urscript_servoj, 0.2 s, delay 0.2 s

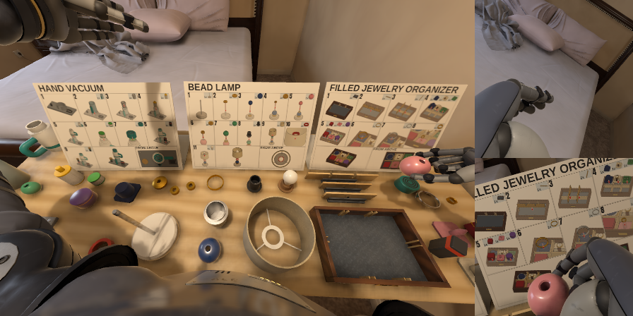R joints -30 56 55 126 91 -66 46, 411 -382 191, 25 70 -67, 94 -34 0, 30, tips 15 16 124, 15 77 125, 6 45 63, -10 43 56, -22 42 51. L joints 71 69 -19 135 59 -91 123, 475 278 433, 73 -57 -37, -62 -78 -3, 96, tips 15 12 123, 21 -106 124, 4 -106 125, -13 -107 122, -28 -104 102. Torso joints 574. Base. Camera 124 12 508, 60 10 -79, 16 -99 0
servoj([-0.5283, 0.9758, 0.9674, 2.1963, 1.5905, -1.1565, 0.8025]) # right
rq_move(176) # right
set_thumb([0.015, 0.016, 0.124]) # right
set_index([0.015, 0.077, 0.125]) # right
set_middle([0.006, 0.045, 0.063]) # right
set_ring([-0.010, 0.043, 0.056]) # right
set_little([-0.022, 0.042, 0.051]) # right
servoj([1.2327, 1.2082, -0.3324, 2.3644, 1.0308, -1.5868, 2.1550]) # left
rq_move(0) # left
set_thumb([0.015, 0.012, 0.123]) # left
set_index([0.021, -0.106, 0.124]) # left
set_middle([0.004, -0.106, 0.125]) # left
set_ring([-0.013, -0.107, 0.122]) # left
set_little([-0.028, -0.104, 0.102]) # left
set_torso([0.574])
set_base([0.000, 0.000, 0.0000])

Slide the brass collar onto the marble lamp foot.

servoj([-0.5290, 0.9711, 0.9740, 2.2007, 1.5923, -1.1605, 0.8026]) # right
rq_move(216) # right
set_thumb([0.016, 0.029, 0.122]) # right
set_index([0.016, 0.063, 0.123]) # right
set_ring([-0.010, 0.044, 0.056]) # right
set_little([-0.021, 0.041, 0.052]) # right
servoj([1.2325, 1.2137, -0.3263, 2.3692, 1.0372, -1.5873, 2.1574]) # left
set_base([-0.038, -0.001, 0.0511])
